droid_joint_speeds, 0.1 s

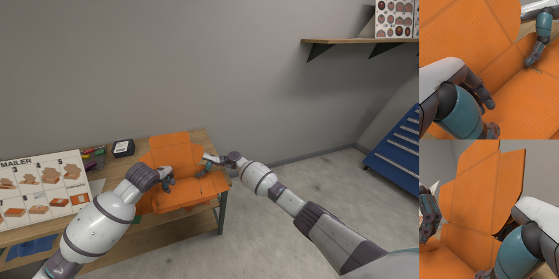R joints 43 31 -36 73 122 -50 -46, 722 -78 877, -13 80 -59, 74 47 48, 52, tips 23 22 153, 30 94 155, 6 95 154. L joints 40 31 -41 117 24 -81 37, 616 62 912, -1 -4 -100, -97 24 0, 24, tips 21 -36 153, 30 -80 155, 5 -81 154. Torso joints 540. Base. Head -15 37. Camera 148 -23 1533, 77 -21 -60, -26 -97 0

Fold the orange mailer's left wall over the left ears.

[0.00, 0.00, 0.00, 0.00, 0.00, 0.00, 0.00, 0.46, 0.000, 0.000, 0.000, 0.000, 0.000, 0.000, 0.000, 0.000, 0.000, -0.15, -0.02, -0.06, -0.22, -0.15, 0.31, -0.03, 0.79, 0.000, 0.000, 0.000, 0.000, 0.000, 0.000, 0.000, 0.000, 0.000, 0.000, 0.000, 0.000, 0.00, 0.00, 0.00]
